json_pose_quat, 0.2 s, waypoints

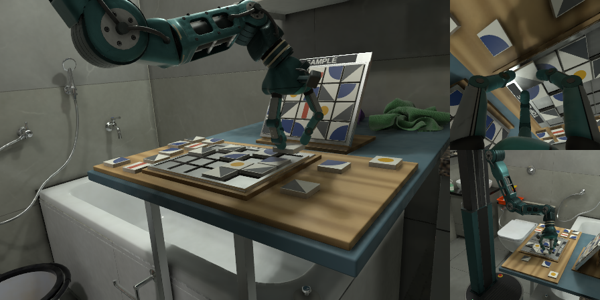R 544 -80 70, 2 0 -100, -61 79 -1, 43, tips 0 -28 153, 27 16 152, -26 15 153. Base. Camera 43 -473 211, 62 75 -24, 75 -65 -8
{"arm": {"position": [0.544, -0.080, 0.070], "rotation": [0.011, -0.325, 0.946, -0.004], "gripper": 0.043, "thumb": [0.000, -0.028, 0.153], "index": [0.027, 0.016, 0.152], "middle": [-0.026, 0.015, 0.153]}, "base": [0.000, 0.000, 0.000]}

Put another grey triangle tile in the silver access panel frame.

{"arm": {"position": [0.550, -0.070, 0.069], "rotation": [0.012, -0.325, 0.945, -0.002], "gripper": 0.028, "thumb": [0.000, -0.021, 0.150], "index": [0.022, 0.012, 0.150], "middle": [-0.016, 0.009, 0.150]}}
